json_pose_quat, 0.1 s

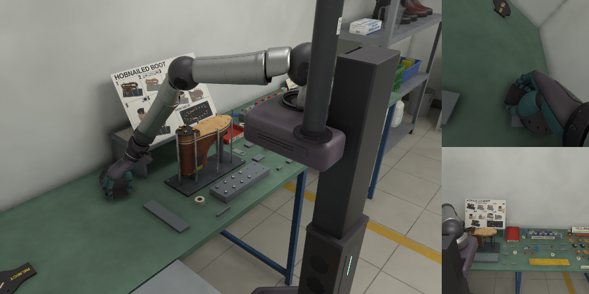R 611 296 22, 4 -1 -100, 29 96 0, 50, tips 16 22 126, 21 87 127, 4 88 125, -12 93 122, -28 93 107. Base. Camera -424 847 846, 60 -63 -49, -73 -69 0
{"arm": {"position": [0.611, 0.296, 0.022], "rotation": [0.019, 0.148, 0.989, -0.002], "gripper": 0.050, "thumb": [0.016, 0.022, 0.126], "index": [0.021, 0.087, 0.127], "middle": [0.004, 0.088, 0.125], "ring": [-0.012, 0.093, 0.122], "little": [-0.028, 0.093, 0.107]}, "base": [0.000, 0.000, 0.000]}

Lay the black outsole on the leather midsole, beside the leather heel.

{"arm": {"position": [0.615, 0.303, 0.022], "rotation": [-0.031, 0.203, 0.979, 0.007], "gripper": 0.065, "thumb": [0.015, 0.002, 0.124], "index": [0.021, 0.087, 0.125], "middle": [0.004, 0.087, 0.125], "ring": [-0.012, 0.088, 0.122], "little": [-0.028, 0.090, 0.108]}}
